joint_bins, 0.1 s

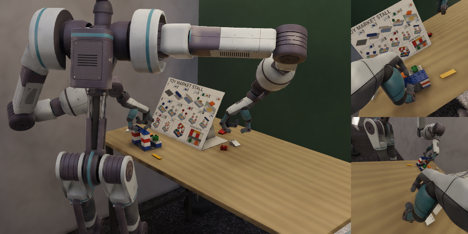R joints 83 98 -100 110 123 -61 -93, 332 -516 122, -12 -2 -99, 2 100 -2, 23, tips 24 28 133, 25 89 135, 9 54 93. L joints 38 35 -59 131 31 -74 28, 391 -57 87, -15 -6 -99, -68 73 6, 17, tips 25 -31 134, 26 -84 136, 9 -54 86. Torso joints 524. Base. Camera -1552 -538 826, 94 15 -32, 16 -99 0

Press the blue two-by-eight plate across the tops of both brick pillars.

128 128 128 128 128 128 128 51 128 128 128 128 128 128 128 128 128 129 128 129 129 129 126 129 36 128 127 128 128 129 128 128 128 129 128 128 128 128
